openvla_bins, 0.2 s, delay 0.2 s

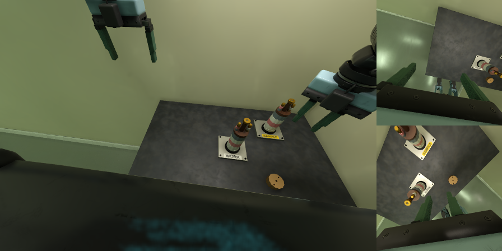R 326 -10 345, 0 62 79, 69 57 -45, 36. L -158 -202 363, 0 62 79, 99 10 -8, 110. Base. Camera 555, 0 -62 -79

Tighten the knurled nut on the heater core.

128 128 128 128 128 128 84 128 128 128 128 128 128 255 128 128 128
